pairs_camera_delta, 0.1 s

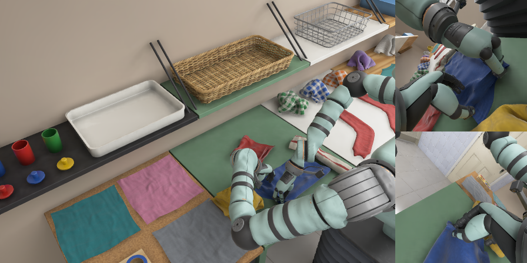R 305 246 1252, 3 77 64, -82 39 -43, 0, tips 12 31 105, 19 42 105, 4 44 105. L 251 195 1303, 6 75 66, -82 41 -40, 40, tips 13 -13 104, 18 -66 105, 4 -66 105. Base. Camera 1028, -4 -76 -65

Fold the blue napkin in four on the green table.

R: thumb thumb_x=+2 thumb_y=+20 thumb_z=-9 index index_x=-2 index_y=-13 index_z=-6 middle middle_x=+0 middle_y=-6 middle_z=-3 | L: position x=+1 y=-2 z=-3 rotation rx=+0.1 ry=+0.4 rz=-0.7 grip=+1 thumb thumb_x=+0 thumb_y=+1 thumb_z=+0 index index_x=+0 index_y=-1 index_z=+0 middle middle_x=+0 middle_y=+0 middle_z=-1 | base forward=+0 left=+0 turn_left=+0.0
